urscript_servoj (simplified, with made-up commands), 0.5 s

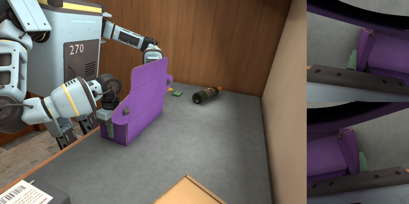R joints 36 40 -42 116 47 -104 60, 362 -232 38, 0 0 -100, -18 -98 0, 10. L joints 81 27 -93 98 70 -80 63, 423 97 46, 1 0 -100, -17 -99 0, 9. Torso joints 504. Base. Camera 684 -755 450, -26 88 -41, 95 30 3
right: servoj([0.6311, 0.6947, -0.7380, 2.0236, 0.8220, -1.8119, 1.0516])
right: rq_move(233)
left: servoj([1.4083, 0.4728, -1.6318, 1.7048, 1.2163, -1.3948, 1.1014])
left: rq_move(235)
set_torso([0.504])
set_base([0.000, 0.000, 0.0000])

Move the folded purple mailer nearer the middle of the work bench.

right: servoj([0.6309, 0.6925, -0.7392, 2.0191, 0.8196, -1.8070, 1.0507])
right: rq_move(234)
left: servoj([1.3820, 0.4614, -1.6423, 1.6708, 1.1918, -1.3686, 1.0889])
left: rq_move(234)
set_base([0.000, 0.000, 0.0002])
